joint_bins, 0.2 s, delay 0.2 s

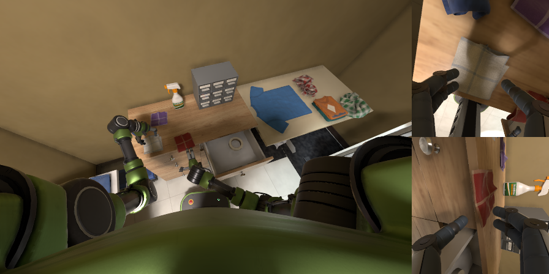R joints -58 -12 98 -20 -68 48, 413 72 183, 89 21 -40, 39 10 92, 40, tips 0 -29 146, 12 28 147, -12 28 147. L joints 23 8 97 40 -95 107, 515 324 232, 0 -1 -100, 53 -85 1, 68, tips 0 43 145, 12 -42 147, -12 -42 147. Torso joints 728. Base. Camera 96 -4 1015, 45 -4 -89, -8 -100 0

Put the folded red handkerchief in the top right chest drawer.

127 129 127 126 128 130 82 128 128 128 128 128 128 128 128 128 128 128 128 128 128 128 137 128 128 128 128 128 128 128 128 128 128 128 128 128
